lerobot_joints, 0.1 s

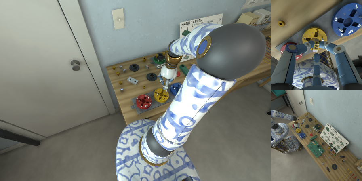R joints 78 13 47 121 -13 51 128, 349 -210 113, -2 0 -100, -88 -48 2, 23, tips 0 -14 147, 10 8 147, -28 16 146. Torso joints 521. Base. Head -22 55. Camera 7 124 674, 53 -21 -82, -37 -93 0
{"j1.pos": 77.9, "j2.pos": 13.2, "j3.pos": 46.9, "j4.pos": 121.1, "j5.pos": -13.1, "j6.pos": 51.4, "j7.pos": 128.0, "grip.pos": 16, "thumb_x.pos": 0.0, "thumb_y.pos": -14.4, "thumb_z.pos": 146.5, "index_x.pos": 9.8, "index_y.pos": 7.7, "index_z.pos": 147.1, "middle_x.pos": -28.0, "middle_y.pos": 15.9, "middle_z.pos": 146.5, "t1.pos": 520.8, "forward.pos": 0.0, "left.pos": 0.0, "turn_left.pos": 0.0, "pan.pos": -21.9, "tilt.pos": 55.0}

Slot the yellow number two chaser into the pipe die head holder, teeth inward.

{"j1.pos": 75.3, "j2.pos": 14.4, "j3.pos": 45.4, "j4.pos": 122.3, "j5.pos": -14.1, "j6.pos": 49.4, "j7.pos": 134.8, "grip.pos": 6, "thumb_x.pos": 0.0, "thumb_y.pos": -10.3, "thumb_z.pos": 144.8, "index_x.pos": 5.6, "index_y.pos": 3.1, "index_z.pos": 144.6, "middle_x.pos": -28.2, "middle_y.pos": 16.0, "middle_z.pos": 146.5, "t1.pos": 520.8, "forward.pos": 0.0, "left.pos": 0.1, "turn_left.pos": 0.0, "pan.pos": -21.9, "tilt.pos": 55.0}
